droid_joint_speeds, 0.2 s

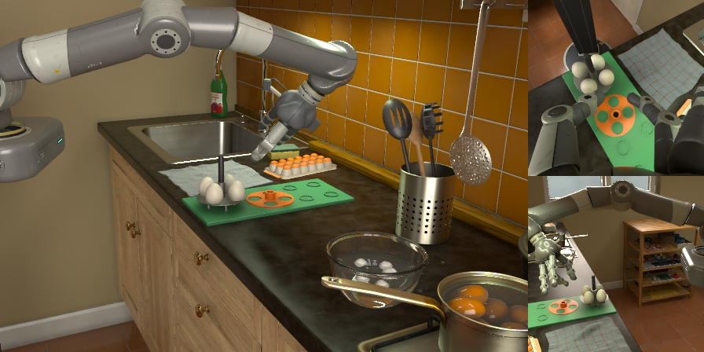R joints 6 67 35 48 -60 133 -108, 629 144 139, -61 17 -77, 21 98 5, 39, tips 0 -32 176, 30 124 157, 0 30 178, -30 121 160. Torso joints 844. Base. Camera 584 -1237 514, 4 95 -30, 100 -4 1

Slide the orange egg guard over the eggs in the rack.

[0.38, 0.07, 0.16, 0.12, 0.85, -0.67, 1.28, 0.78, 0.000, 0.006, -0.002, 0.000, 0.000, 0.000, 0.000, -0.006, -0.001, 0.000, 0.000, 0.000, 0.000, 0.000, 0.000, 0.00]
